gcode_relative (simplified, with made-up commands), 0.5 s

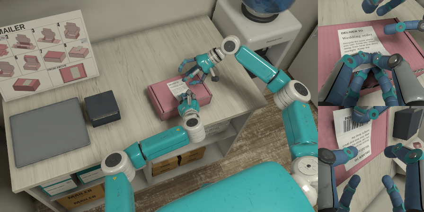R 592 -162 995, 11 73 -67, 75 38 54, 54, tips 0 -34 123, 33 0 123, 0 34 123, -33 0 123. L 528 -134 953, 86 -31 -40, 8 -70 71, 0, tips 0 6 123, 6 0 123, 0 -6 123, -6 0 123. Base. Camera 1 238 1901, 47 -23 -85, -40 -92 2

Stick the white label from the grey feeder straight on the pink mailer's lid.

T1 G91 G1 X2.6 Y34.2 Z-10.2 A0.0 B0.0 C0.0 S54.3
